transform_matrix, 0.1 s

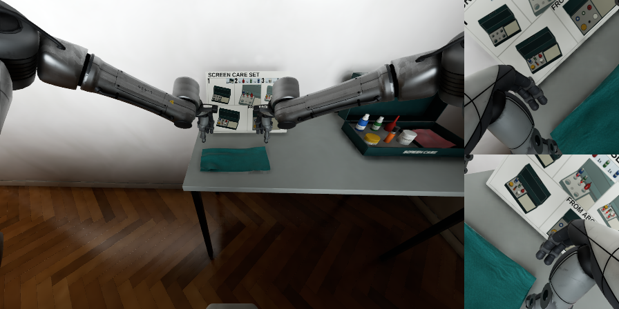R 720 -128 106, -8 -2 -100, 98 17 -8, 56, tips 13 14 134, 25 86 136, 7 87 136, -11 44 71. L 725 105 105, -8 1 -100, -98 17 8, 55, tips 13 -15 134, 26 -87 135, 7 -87 135, -11 -43 71. Base. Head 0 42. Camera 139 0 523, 74 0 -67, 0 -100 0
right matrix: -0.166 0.983 -0.077 0.720 0.986 0.165 -0.016 -0.128 -0.003 -0.078 -0.997 0.106; gripper: 0.056; thumb: 0.013 0.014 0.134; index: 0.025 0.086 0.136; middle: 0.007 0.087 0.136; ring: -0.011 0.044 0.071
left matrix: -0.171 -0.982 -0.080 0.725 -0.985 0.171 0.013 0.105 0.001 0.081 -0.997 0.105; gripper: 0.055; thumb: 0.013 -0.015 0.134; index: 0.026 -0.087 0.135; middle: 0.007 -0.087 0.135; ring: -0.011 -0.043 0.071
base: 0.000 0.000 0.000
head: 0.000 0.733

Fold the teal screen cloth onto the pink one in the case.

right matrix: -0.317 0.946 -0.061 0.705 0.948 0.317 -0.019 -0.126 0.002 -0.064 -0.998 0.114; thumb: 0.012 0.015 0.134; index: 0.025 0.087 0.136; middle: 0.007 0.088 0.136; ring: -0.011 0.044 0.072
left matrix: -0.325 -0.944 -0.058 0.726 -0.946 0.325 0.016 0.103 0.004 0.060 -0.998 0.113; index: 0.025 -0.086 0.135; middle: 0.007 -0.086 0.135; ring: -0.011 -0.044 0.071
head: 0.000 0.730
